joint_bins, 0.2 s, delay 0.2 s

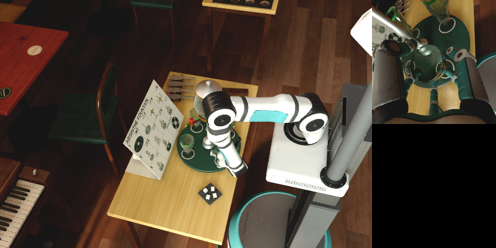R joints -26 66 132 -108 53 23, 380 -54 110, 38 -67 -64, -32 56 -77, 74, tips 0 -65 147, 38 -12 150, 21 28 147, -21 29 147, -38 -12 150. Torso joints 853. Base. Camera 204 952 1609, 21 -59 -78, -96 -27 -5

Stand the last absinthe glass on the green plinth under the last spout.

128 128 128 128 128 128 140 128 128 128 131 127 128 130 131 129 128 129 129 125 127 128 128 128 128 128
